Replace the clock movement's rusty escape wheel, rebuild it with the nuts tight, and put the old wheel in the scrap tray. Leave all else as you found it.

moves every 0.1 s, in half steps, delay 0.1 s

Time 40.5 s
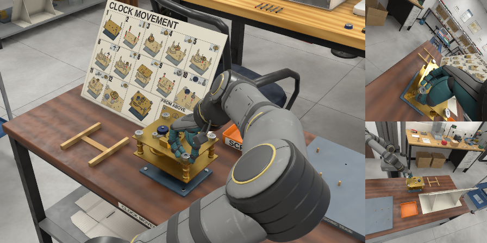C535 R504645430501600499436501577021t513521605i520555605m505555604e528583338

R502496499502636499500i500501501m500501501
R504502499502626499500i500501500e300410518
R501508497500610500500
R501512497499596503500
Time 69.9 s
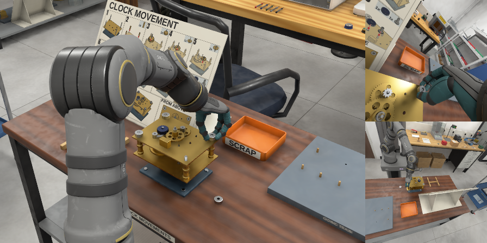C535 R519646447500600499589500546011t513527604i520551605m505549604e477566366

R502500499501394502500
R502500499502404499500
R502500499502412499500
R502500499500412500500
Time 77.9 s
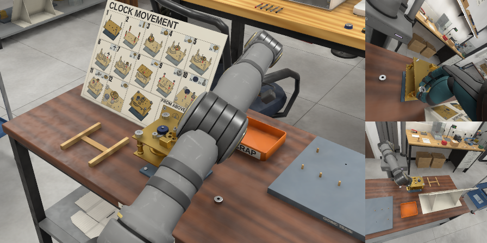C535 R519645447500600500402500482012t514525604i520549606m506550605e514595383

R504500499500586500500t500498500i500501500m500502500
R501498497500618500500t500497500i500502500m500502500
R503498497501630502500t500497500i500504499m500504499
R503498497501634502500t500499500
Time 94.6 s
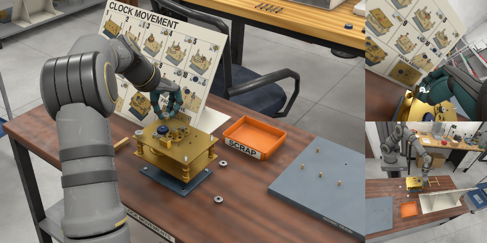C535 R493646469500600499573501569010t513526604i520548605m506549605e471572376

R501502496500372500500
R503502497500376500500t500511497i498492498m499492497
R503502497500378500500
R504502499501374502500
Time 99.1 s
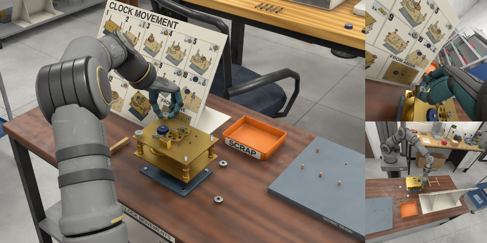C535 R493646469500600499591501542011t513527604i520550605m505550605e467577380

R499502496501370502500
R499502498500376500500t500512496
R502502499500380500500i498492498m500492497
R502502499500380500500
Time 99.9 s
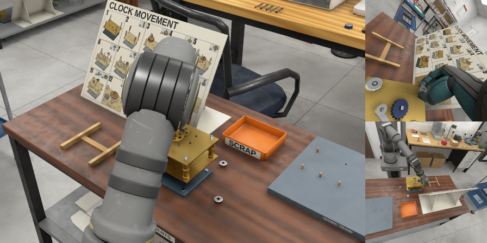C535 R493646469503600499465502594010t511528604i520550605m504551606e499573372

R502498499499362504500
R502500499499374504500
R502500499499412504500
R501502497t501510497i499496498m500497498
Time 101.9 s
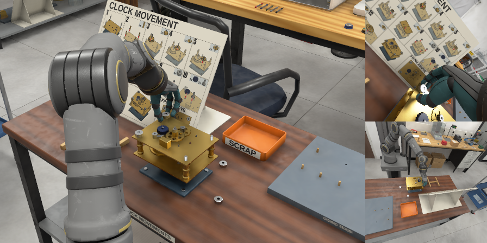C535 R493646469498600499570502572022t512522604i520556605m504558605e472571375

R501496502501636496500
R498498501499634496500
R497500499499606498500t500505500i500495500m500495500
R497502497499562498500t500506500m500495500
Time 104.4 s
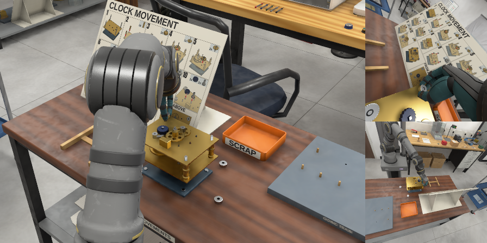C535 R493646469502600498495502600010t512529604i521551605m504552605e492571371

R501498502502364506500
R501498502502362506500
R501496502502362506500
R500498500499370504500
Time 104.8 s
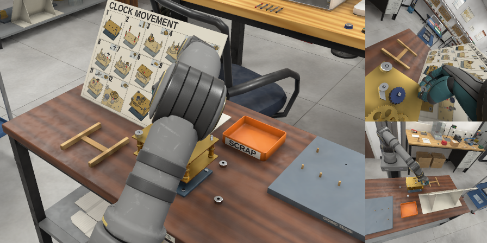C535 R493646469502600500426502567010t511528604i520550605m504551605e508585379

R500500500499408504500
R499500498499450503500t502511497i499496499m500497499
Rt500504499i500498500m500499500
R499498498498504501500t499500500i500501500m500501500
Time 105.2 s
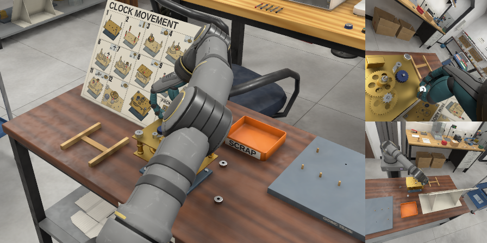C535 R493646469501600501403501524010t513527605i520550605m504550605e508596388

R499498498500544500500t499499500m500502500
R501498497501588502500t499499500i500502500m500503500
R501498496501620502500t500499500i500503500m500503500
R501500496501632502500t500497499i500505500m500504500
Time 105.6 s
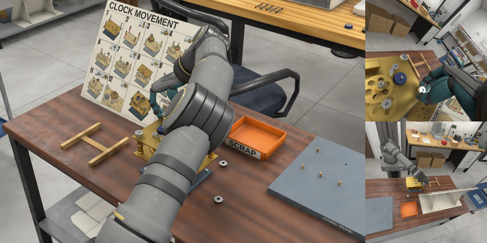C535 R492645469501600500409501542015t512524605i520551605m504552605e509590384

R501502496500636500500t501497499m501503500
R503502497500636500500m501503500
R504498499502634499500t501499500
R504496499503630501500t501500500
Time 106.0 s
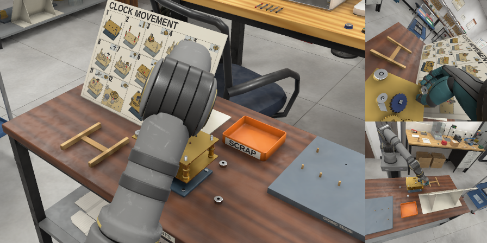C535 R492646469501600498465502593021t512522604i520556605m505555605e499574372

R500494500504626501500
R501494502504624499500m500501501
R503494503503628497500
R507494502503632495500i499499500
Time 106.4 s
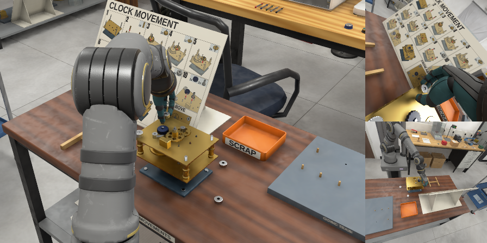C535 R492646468498600498537502593023t513522604i521557606m505557605e479569371

R503494503503636495500
R501494502501638496500
R501496502501636496500
R500496500499634496500
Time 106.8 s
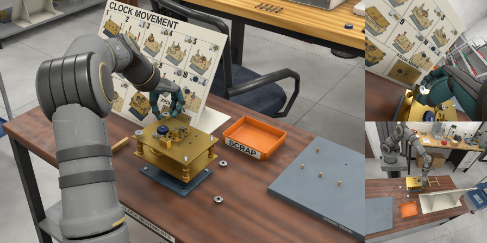C535 R493646469498600500591502540023t513522604i520556606m505557605e466577380

R497500499499608496500t500504501i500494500m500495500
R497502497499566498500
Rt500505500i500494500m500494500
Rt500506500i500493500m500494500
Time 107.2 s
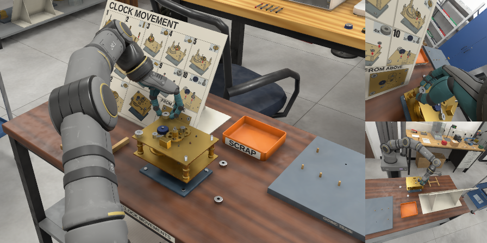C535 R493646469500600500597500477017t513524605i520552606m505554606e465594394

R499500498498502501500t500502500i500497500m500494500
Rt500503499i499497499m500499499
R499500498t500508497i499495498m500497498
Rt501514496i498493497m500495497
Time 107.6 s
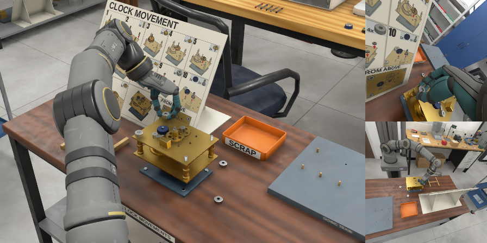C535 R493646469500600500596500473012t513525605i520550606m505550606e466596395

R499498498500494500500t501515495i498491497m500493497
R502498499500458500500
R502498499500418500500
R501498497500384500500t501512496i498492497m500495497
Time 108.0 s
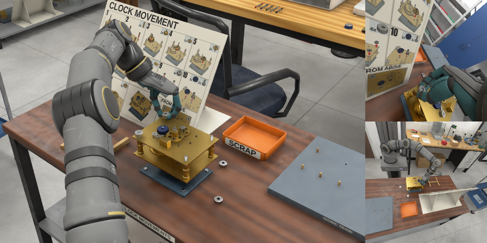C535 R493646469500600500599500485010t513527605i520549606m505550605e464589390

R501498497500370500500t501513496m500494497
R499500498501366502500t501514495
R499500496501364502500
R499500496501368502500
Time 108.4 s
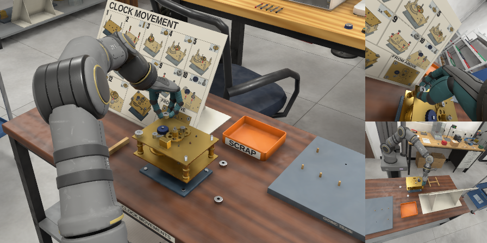C535 R493646469500600499588500548011t513527605i520549606m506550605e466576379

R499500496500372500500
R501502497500376500500
R501502497500380500500t502512497i498490497m499491497
R501502497500378500500
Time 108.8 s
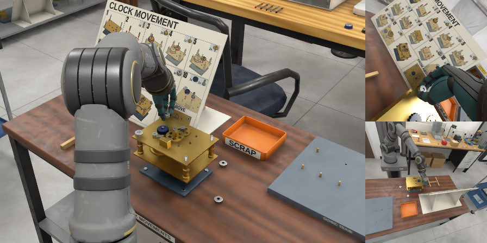C535 R492646469500600499522501598010t512528604i520550606m506552605e484569371

R502500499501374502500
R502498499499368504500
R502498499500364506500
R502498499500362506500
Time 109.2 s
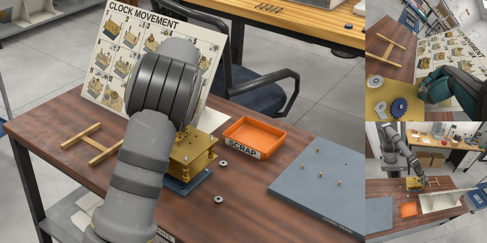C535 R492646469502600499460502591010t512527605i520549606m505551606e499574372

R502498499499364504500t504514495i499493497
R504500499499384504500
R503500497499426503500
Rt500509498i499496499m500498499
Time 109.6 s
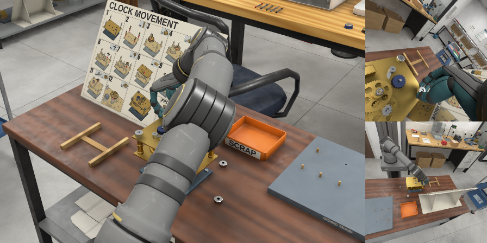C535 R492645469501600500405501531010t515526605i520549605m505549605e508595388

Rt498501500i499499500m500501500
R501500497499518503500t498499500i499500500m500501500
R501500497501562502500t499498500i500501500m500502500
R501498497500602500500t500498500i500502500m500502500
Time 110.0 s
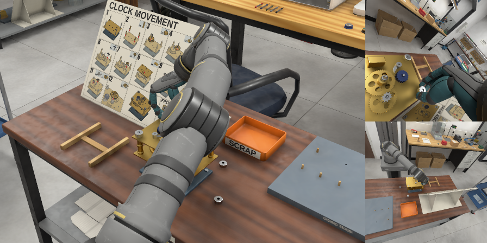C535 R492645469501600500403500524013t513525605i520549606m505550605e507596388

R503498495500626500500t500498500i500503500m500503500
R503500495500634500500t500496500i500507500m500505500
R505502496500636500500
R503500497502634499500t500500499i500504500
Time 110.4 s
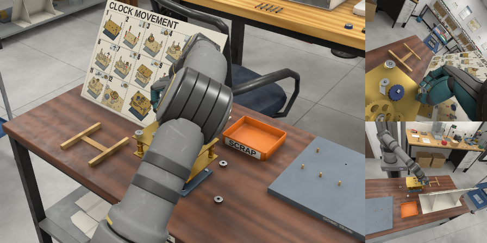C535 R492646469501600499437501578019t513521605i520553606m505553605e505579375

R504498499504632499500
R502496499504628499500t500502499m501502500
R503494501504624499500
R503494501504624499500t500501500
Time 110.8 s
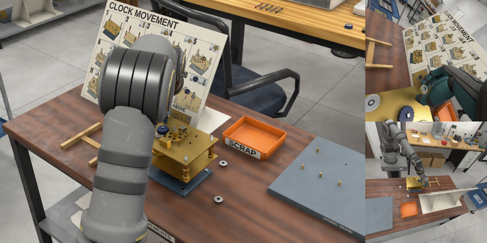C535 R492646468500600498510502600022t513521604i520557606m505556605e486569371

R505494503503630497500m500501501
R503494503503634495500i500499499
R501492504501636496500m500499500
R501494502501636496500
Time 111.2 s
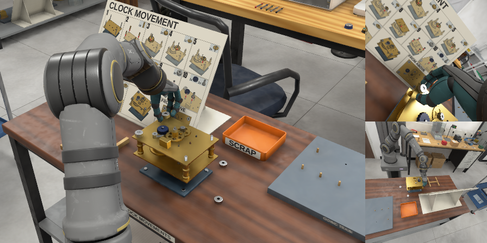C535 R493646469498600499574502567022t513522604i520557606m506558606e470572376

R500496500501634496500
R500498500499628496500m500498500
R497500499499594498500t500504500i500496500m500495500
R497502497497552499500
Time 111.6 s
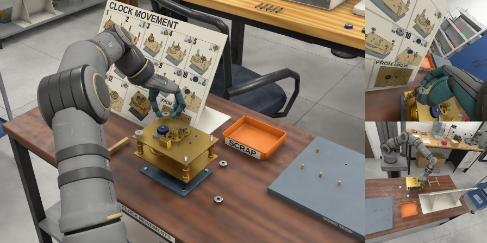C535 R493645469499600501600501495021t513522604i520556605m506556605e464587389

Rt500504500m500495500
Rt500504500i500496500m500495500
Rt500498500i500496500m500500499
Rt500501500i499500500m499498499
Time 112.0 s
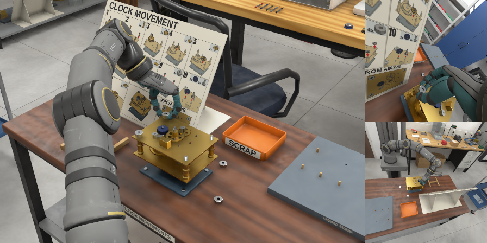C535 R493645469500600500596500473013t513526605i520552605m506551606e465596395

Rt500506498i499499499m499496498
Rt501510497i499497498m499494498
R502498499500484500500m500495498
R502498499500446500500t500508498i499496499
R501498497501406502500
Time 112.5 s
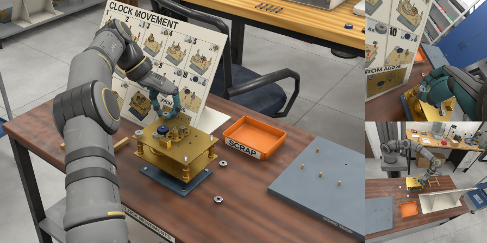C535 R493646469500600500597500475011t513527604i520552605m505550605e465595395

R501498497501378502500
R501498497500368500500t501509497m500495498
R499500498500364500500t501511497i500496499
R499500498500366500500t501512496i499495498m500494497
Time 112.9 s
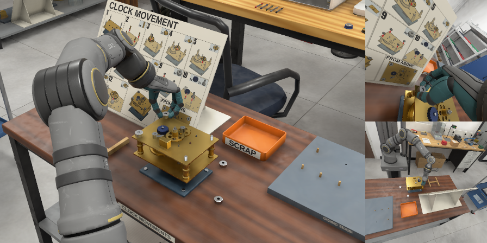C535 R493646469500600499594500535011t513527604i520551605m505550605e465578381

R499500498501370502500t500512496
R499502498501374502500i499494498
R499502498500378500500t500510497
R499502498500380500500
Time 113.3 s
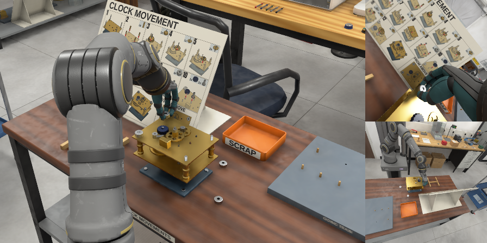C535 R493646469500600499534501594011t513528604i520552605m505551605e481569371

R500502500501378502500
R500500500499372504500
R500498500499366504500
R500498500500364506500
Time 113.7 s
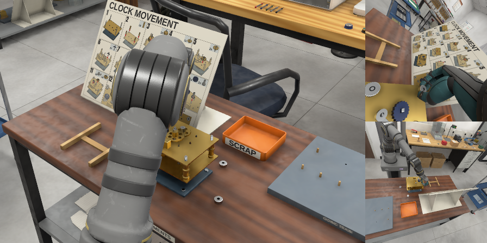C535 R493646469503600499473502596011t512528604i520551605m505551605e496572372

R500498500500364506500
R500498500499364504500
R501500497499396504500
R501500496499440503500i499497499m500495498
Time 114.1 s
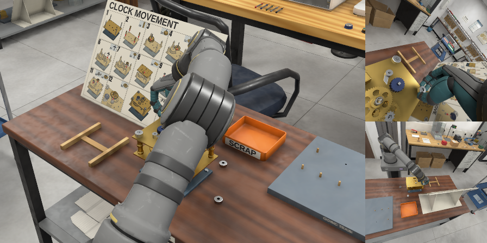C535 R493645469502600500412501547011t512526604i520550604m505550604e508588382

R501500496499476503500t500505499i500499500m500498500
R501500496498494501500t499500500i500501500m500501500
R501500496499530503500t499499500m500502500
R501500497499576503500t500499500i500502500m500502500
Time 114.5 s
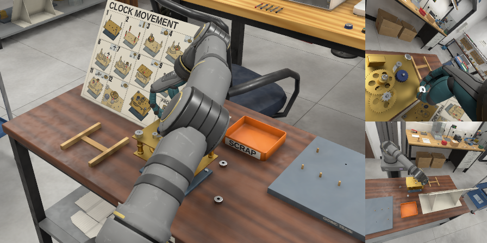C535 R493645469501600501402501522012t513525604i520551605m505550605e507596389

R503500495499614503500t500498500i500503500m500503500
R503500495498630501500m500503500
R503502495500636500500i500501500
R503502497500638500500m500502500
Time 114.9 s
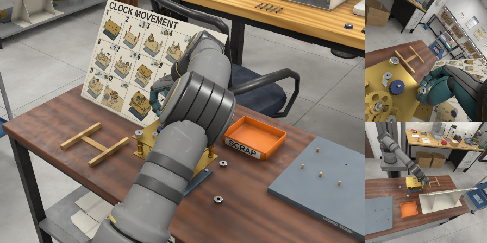C535 R492645469501600500427501568018t512523605i520554605m505553605e507582377

R503500497503636501500i500501500m500502500
R504496499503630501500
R502496499504626501500m500501500
R501494502504626499500t501499500
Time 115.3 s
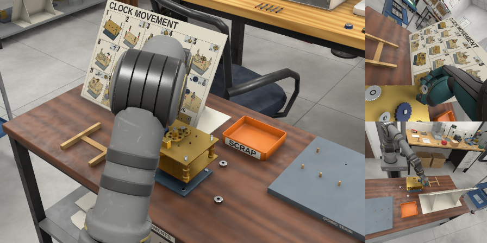C535 R493646468500600498497502600020t512523604i520555605m505556605e490570371

R501494502504628499500
R503494503503632497500
R505494503503636495500
R504494501501638496500
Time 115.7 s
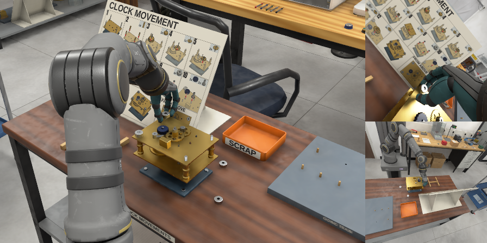C535 R492646469498600499571502570021t513522604i520555605m505556605e469573376

R501496502501636496500
R500496500501632496500i500501500
R498500501499620496500t500504500i500499501m500498501
R497502497499582498500t500505500i500497501m500496501
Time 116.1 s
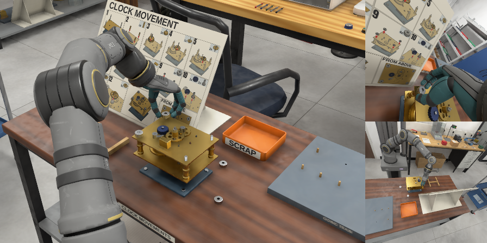C535 R493645469499600500600501508021t513522604i520555605m505556605e464584387

Rt500505500m500495500
Rt500505500i500495500m500494500
Rt500499500i500494500m500494500
Rt500501499i500498499m500499499
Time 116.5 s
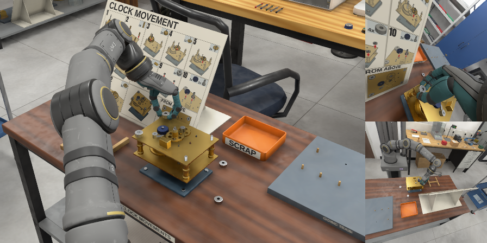C535 R492645469500600501596500473013t513526605i520553606m505552606e465595394

Rt500507498i499497498m500498498
Rt501513496i499495498m500496497
Rt501515496i498493498m500494498
R502498499500474500500m500494498
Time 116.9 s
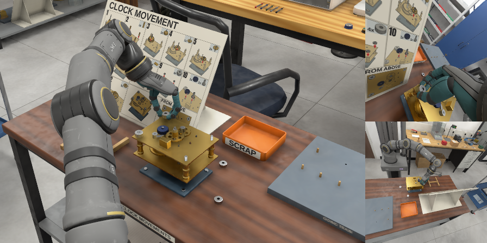C535 R492646469500600500596500473011t513528604i521552605m506550605e465595395

R504498499498434501500
R504498499500398500500t501511497m499495498
R501498497500376500500t501509497i499495498m499496498
R501500497500368500500t501511497i499495498m500496498
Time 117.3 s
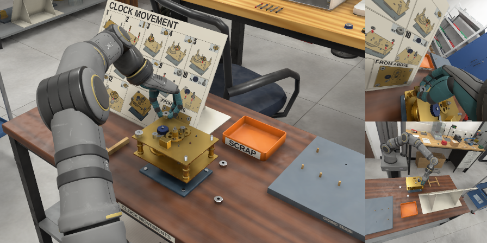C535 R493645469500600500599500512011t513527605i520551605m505550605e463586388

R499500498500366500500t501512496i499494498m500495498
R499500498501366502500t501513496i499493498
R499500498499368503500
R501502497501372502500m500494497
